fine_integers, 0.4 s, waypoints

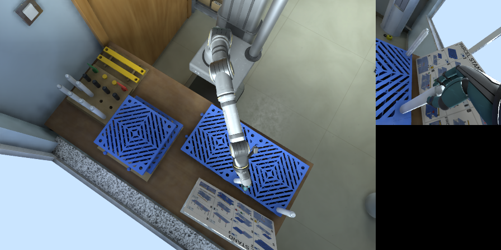R 551 435 181, 7 9 -99, 65 75 11, 22, tips 13 21 104, 18 55 105, 3 56 105. Base. Camera 677 234 1264, -18 -13 -98, -55 83 -1
55096,43497,18053,10783,29030,1656,2162,1292,2122,10445,1798,5513,10491,314,5574,10486,0,0,0

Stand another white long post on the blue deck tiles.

55096,43497,22053,10784,29029,1653,4399,1287,1060,10447,1805,6799,10494,311,6739,10484,22,-83,-1
